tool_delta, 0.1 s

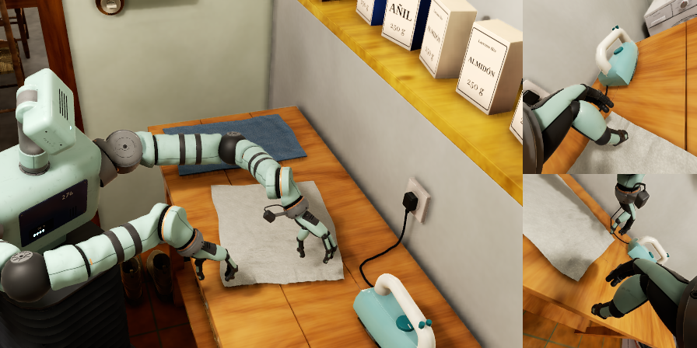R -73 975 934, 0 100 0, 99 0 11, 46, tips 13 10 105, 18 69 105, 4 68 105. L 165 989 1020, 3 98 -20, -93 10 34, 46, tips 13 -10 104, 17 -69 105, 3 -69 105. Camera 1924, 2 59 81, 100 -4 0

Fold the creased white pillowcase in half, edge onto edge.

R523516507500500501499t500499500i500500500m500500500 L488473507501500483501t500500500i500500500m500500500
